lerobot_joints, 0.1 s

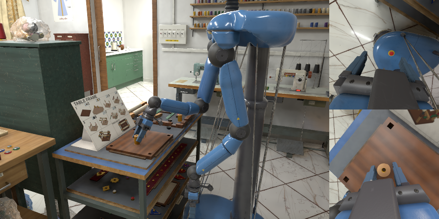R joints -35 9 99 0 -78 -1, 506 83 848, 41 29 -87, 58 -81 0, 48. L joints 1 -23 69 0 -46 -1, 176 216 513, 0 0 -100, 0 -100 0, 94. Torso joints 667. Base. Camera 154 1357 1436, 14 -94 -30, -99 -15 0
{"right_j1.pos": -34.8, "right_j2.pos": 9.2, "right_j3.pos": 98.7, "right_j4.pos": 0.5, "right_j5.pos": -77.8, "right_j6.pos": -0.8, "right_grip.pos": 51, "left_j1.pos": 0.6, "left_j2.pos": -23.1, "left_j3.pos": 69.2, "left_j4.pos": 0.2, "left_j5.pos": -45.9, "left_j6.pos": -0.8, "left_grip.pos": 100, "t1.pos": 667.3, "forward.pos": 0.0, "left.pos": 0.0, "turn_left.pos": 0.0}

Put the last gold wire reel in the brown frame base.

{"right_j1.pos": -34.9, "right_j2.pos": 9.1, "right_j3.pos": 102.8, "right_j4.pos": 0.2, "right_j5.pos": -81.8, "right_j6.pos": -0.2, "right_grip.pos": 51, "left_j1.pos": 0.6, "left_j2.pos": -23.1, "left_j3.pos": 69.1, "left_j4.pos": 0.2, "left_j5.pos": -45.8, "left_j6.pos": -0.8, "left_grip.pos": 100, "t1.pos": 667.3, "forward.pos": 0.0, "left.pos": 0.0, "turn_left.pos": 0.0}
